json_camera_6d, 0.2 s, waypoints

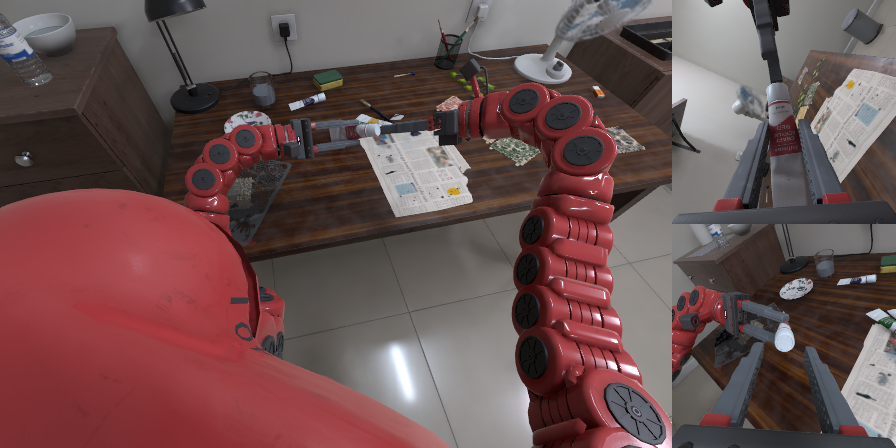R 118 -199 609, -79 -9 60, 59 -34 73, 45. L 40 -206 660, 96 -18 20, 8 91 41, 31. Camera 613, 0 -57 -82
{"right": {"position": [0.118, -0.199, 0.609], "rotation": [-0.137, -0.934, -0.328, 0.591, -0.343, 0.730], "gripper": 0.045}, "left": {"position": [0.040, -0.206, 0.660], "rotation": [0.258, 0.376, -0.890, 0.082, 0.909, 0.408], "gripper": 0.031}}

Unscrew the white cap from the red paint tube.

{"right": {"position": [0.104, -0.202, 0.619], "rotation": [-0.137, -0.934, -0.329, 0.592, -0.343, 0.730], "gripper": 0.045}, "left": {"position": [0.039, -0.206, 0.660], "rotation": [0.258, 0.376, -0.890, 0.082, 0.909, 0.408], "gripper": 0.024}}
